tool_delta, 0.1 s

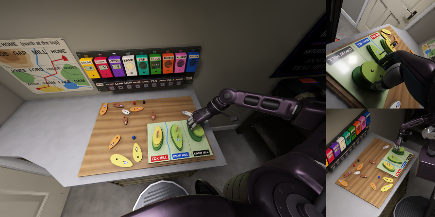R 170 476 278, 0 100 0, -97 0 -24, 43, tips 10 13 107, 21 70 106, 3 69 106, -10 76 102, -23 77 91. Base. Head -17 50. Camera 565, 0 77 64, 100 0 0

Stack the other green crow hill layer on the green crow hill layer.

R500500504500500500485t502524496i499488499m500489497r500501500l500501499 B500500500
